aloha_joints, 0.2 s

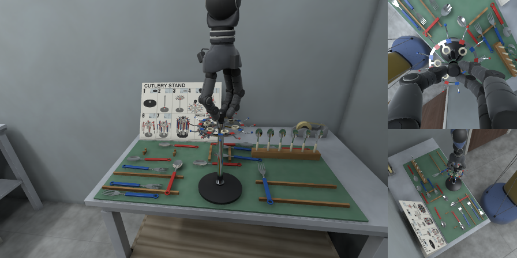R joints 107 51 -126 124 -66 -3 -158, 603 -307 296, 0 0 -100, 72 -69 0, 19, tips 0 -21 176, 15 22 178, -15 18 178. Torso joints 900. Base. Camera 76 -320 504, 88 16 -44, 15 -99 -5
[1.874, 0.891, -2.201, 2.162, -1.145, -0.059, -2.750, 0.13, 0.000, -0.021, 0.176, 0.015, 0.022, 0.178, -0.015, 0.018, 0.178, 0.900, 0.000, 0.000, 0.000]

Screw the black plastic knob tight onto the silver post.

[1.855, 0.897, -2.178, 2.164, -1.160, -0.073, -2.417, 0.03, 0.000, -0.013, 0.173, 0.015, 0.014, 0.176, -0.015, 0.012, 0.176, 0.901, 0.000, 0.000, 0.000]
